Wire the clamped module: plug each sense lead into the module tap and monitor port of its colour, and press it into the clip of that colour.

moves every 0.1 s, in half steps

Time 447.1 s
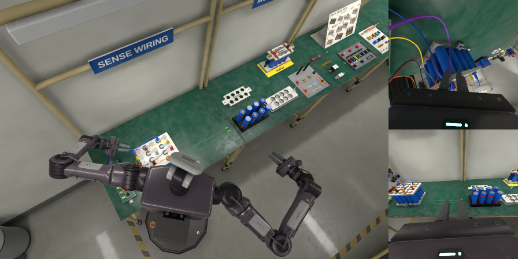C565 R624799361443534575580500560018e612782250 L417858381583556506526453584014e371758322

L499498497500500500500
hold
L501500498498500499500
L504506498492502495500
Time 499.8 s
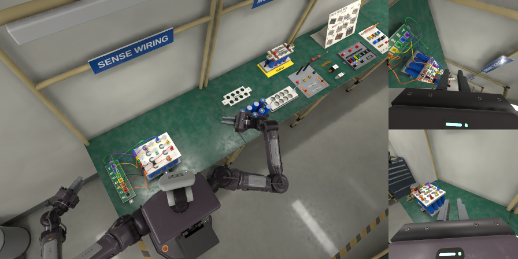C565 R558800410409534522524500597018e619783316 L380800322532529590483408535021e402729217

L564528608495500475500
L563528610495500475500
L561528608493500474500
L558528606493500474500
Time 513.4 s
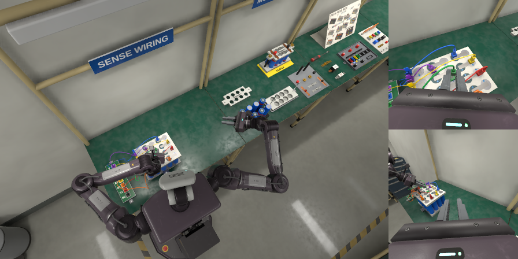C565 R558800410408534522524500597018e619784316 L462841374496570572600500506011e391779305

L499542494
L499528497
L500518500
L501518498
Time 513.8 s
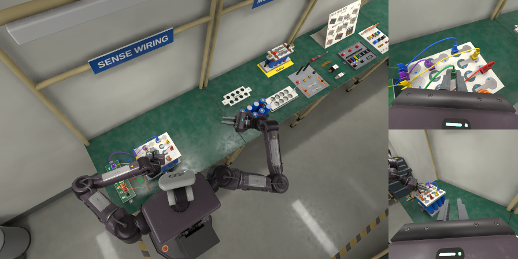C565 R558800410408534522524500597018e619783316 L462847374496570571600500506011e390782304

L501522498
L499526497
L500528496
L500522496
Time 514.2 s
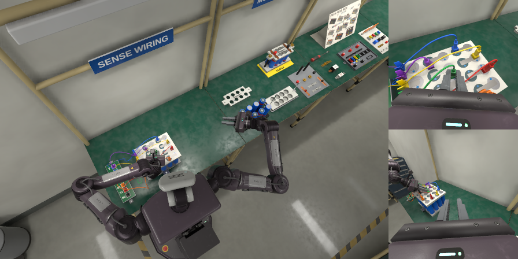C565 R558800409408533522524500597018e619783316 L462849374495568573600500506011e390782303

L500522496496502500500
hold
hold
hold
L500510496
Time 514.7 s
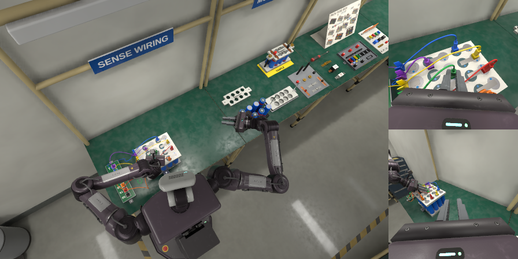C565 R558800410408533522524500597018e619783316 L462849374496568574600500506011e390782303

L500498496
L500496496
hold
hold
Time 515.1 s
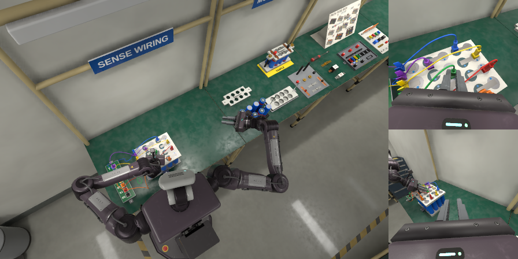C565 R558800410409534522524500597018e619784316 L462849375496570571600500505011e390783303

hold
L500498496
L500500496500500500510
L500502496500500500507
hold
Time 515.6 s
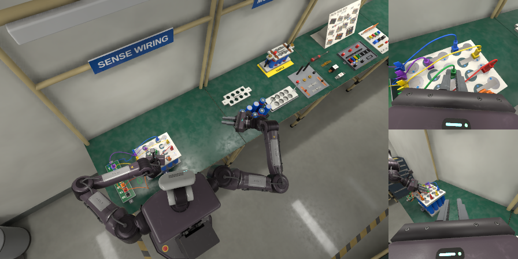C565 R558800410408534522524500597018e619783316 L462849374496570572600500506019e390783303

hold
L499494494
L500476481
L499454464498502499500
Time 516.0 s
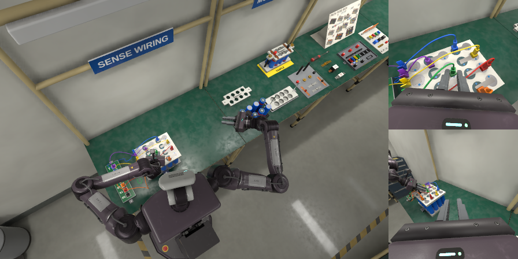C565 R558800410408534522524500597018e619783316 L462846372496570571600500505018e390783303

L495424452494510501500
L487404446490518505500e488420500
L466406442482528510500e466378464
L445422441475538513500e446402410
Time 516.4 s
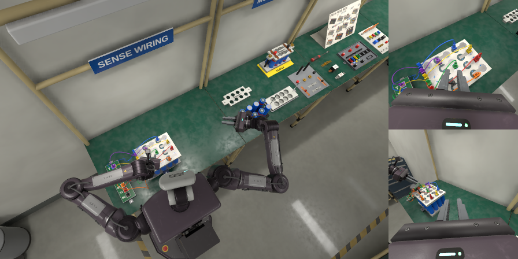C565 R558800410408533522524500597018e619784316 L457827360504577564599504488018e385769298

L426452431475544510500e439458358
L415484421477546506500
L418520423479548503500
L431548434480548501500
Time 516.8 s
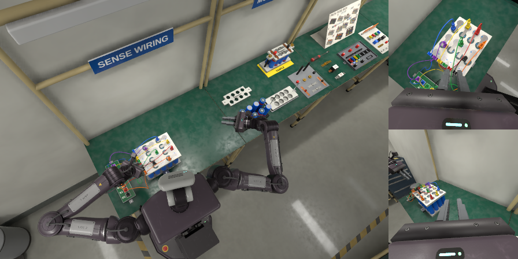C565 R557800409408534522524500597018e619784316 L440827345520587546589504454018e375765265

L453570455483540501500
L476582475487530501500
L492572490494518501500
L498552499
